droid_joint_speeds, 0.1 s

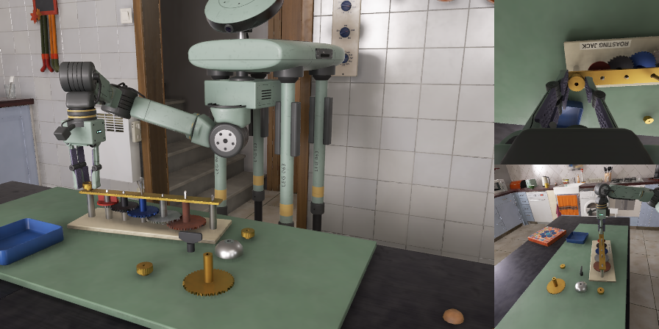R joints 64 106 -73 103 -70 102 26, 680 -77 118, 0 0 -100, -30 95 0, 28. Torso joints 495. Base. Camera 1258 811 395, -79 -57 -24, -58 81 0

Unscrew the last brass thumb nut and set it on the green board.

[0.00, 0.04, -0.01, -0.02, 0.03, 0.00, -2.10, 0.81, -0.011, 0.000, 0.000, 0.00]
